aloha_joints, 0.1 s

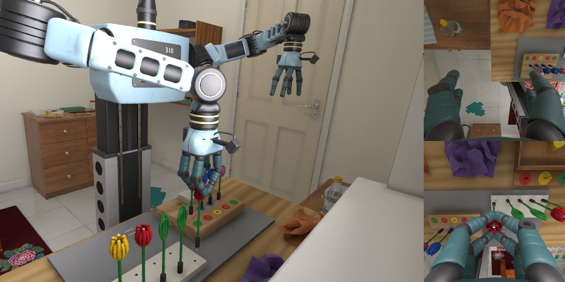R joints 94 42 -105 99 -89 77 -34, 482 -167 216, 0 1 -100, 1 -100 -1, 0, tips 19 -4 131, 19 6 131, -19 5 131, -19 -6 131. L joints 135 67 -119 108 -70 98 -52, 428 314 405, 0 0 -100, 0 -100 0, 112, tips 19 66 131, 19 -66 131, -19 -66 131, -19 66 131. Torso joints 787. Base. Camera 825 -554 465, -61 74 -27, 76 65 7
[2.350, 1.169, -2.069, 1.887, -1.230, 1.703, -0.904, 1.00, 0.019, 0.066, 0.131, 0.019, -0.066, 0.131, -0.019, -0.066, 0.131, -0.019, 0.066, 0.131, 1.643, 0.740, -1.837, 1.734, -1.551, 1.339, -0.591, 0.00, 0.019, -0.004, 0.131, 0.019, 0.006, 0.131, -0.019, 0.005, 0.131, -0.019, -0.006, 0.131, 0.787, 0.000, 0.000, 0.000]

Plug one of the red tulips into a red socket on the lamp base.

[2.349, 1.169, -2.069, 1.886, -1.231, 1.701, -0.905, 1.00, 0.019, 0.066, 0.131, 0.019, -0.066, 0.131, -0.019, -0.066, 0.131, -0.019, 0.066, 0.131, 1.668, 0.660, -1.830, 1.764, -1.530, 1.354, -0.488, 0.01, 0.019, 0.010, 0.123, 0.019, -0.017, 0.118, -0.019, -0.017, 0.118, -0.019, 0.016, 0.118, 0.788, 0.000, 0.000, 0.000]
